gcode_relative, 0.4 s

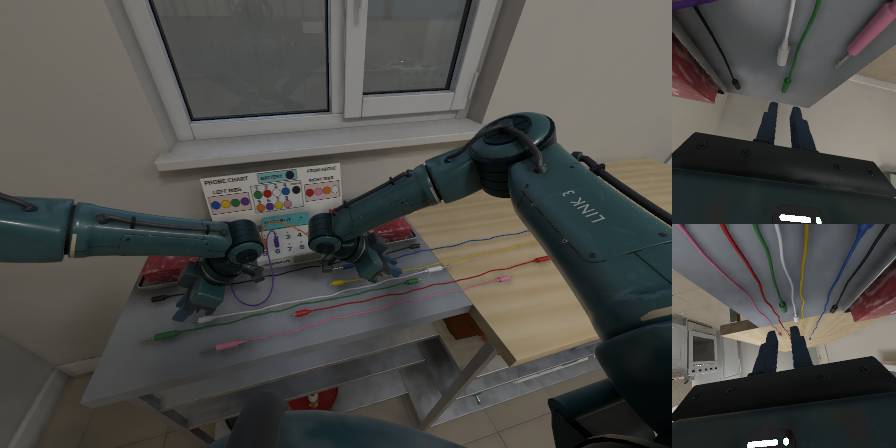R 448 -244 80, -1 -76 -65, 100 0 -1, 19. L 452 205 78, -1 71 -70, -100 0 1, 19. Base. Head -14 39. Camera 112 -21 515, 75 -19 -63, -25 -97 0

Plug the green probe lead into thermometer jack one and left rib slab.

T1 G91 G1 X-0.1 Y0.0 Z-23.0
T2 G91 G1 X-0.9 Y0.3 Z-23.8
